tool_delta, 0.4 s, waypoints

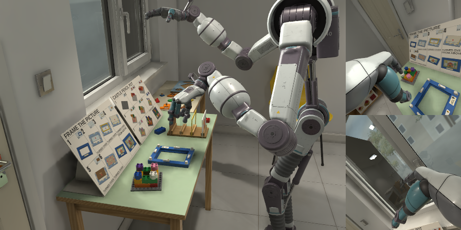R -94 161 1891, -51 21 -83, -86 -19 48, 119, tips 21 -14 152, 30 130 154, 6 130 155. L 8 551 1262, -22 97 -9, 68 22 70, 45, tips 21 -13 153, 22 -103 155, 8 -55 93. Camera 1510, -1 38 92, 100 3 0

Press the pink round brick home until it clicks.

R499499500500500500500t500500500m500500500 L504522482506498501499t500500500i500500500m500500500
